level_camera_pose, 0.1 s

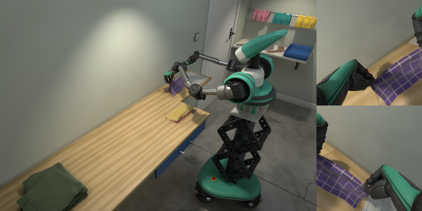R 237 938 1942, -4 100 -7, -83 1 56, 0, tips 15 39 125, 23 50 125, 3 48 125, -12 47 122, -28 49 109. L 113 940 1781, 6 100 6, 77 -1 -64, 0, tips 15 -42 125, 23 -48 125, 4 -50 126, -12 -47 122, -28 -49 109. Base. Camera 1924, 1 56 83, 100 -1 0
R559735735496600493417501556000t500500500i500500500m500500500r500500500l500500500 L528735695506600506577499436000t500500500i500500500m500500500r500500500l500500500 B500500500

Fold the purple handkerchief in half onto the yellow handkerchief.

R559730735495600493417500556000t501516494i498490496m501497498l500501500 L528731694505600506577500436000t502482493i497509496m500507496r500501500
